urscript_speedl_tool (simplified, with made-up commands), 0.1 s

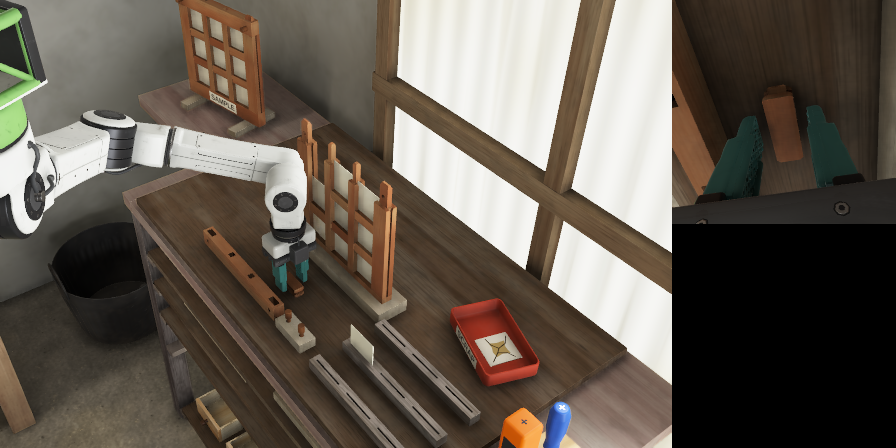R -95 1095 1139, 0 100 0, 82 0 58, 38. Base. Camera 1980, 0 64 77, 100 0 0

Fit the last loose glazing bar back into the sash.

speedl(in_tool([-0.002, 0.002, 0.004, 0.00, 0.00, 0.00]), a=5)
rq_move(209)
set_base([0.000, 0.000, 0.00])
